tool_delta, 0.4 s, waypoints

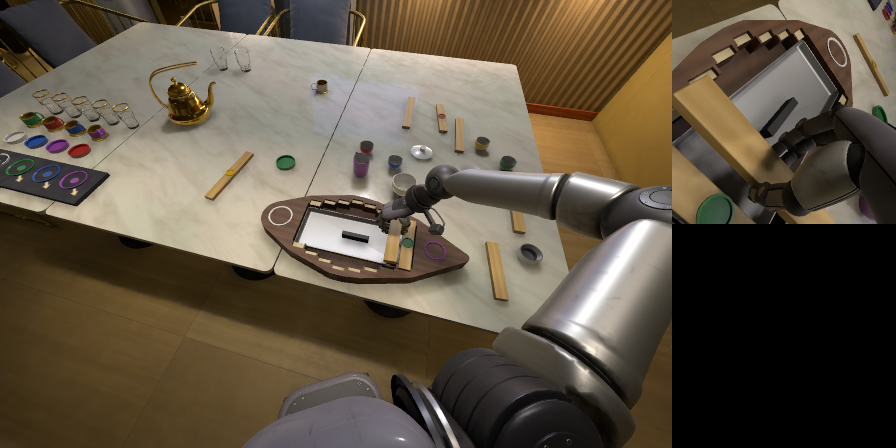R 152 579 385, 17 99 -2, -95 17 26, 28, tips 13 17 105, 17 57 105, 3 57 106, -8 34 55. Base. Head -15 55. Camera 673, 0 82 57, 100 0 0

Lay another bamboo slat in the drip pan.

R502505532501499500485t500510499i500496499m500496499r500500500 B500500500
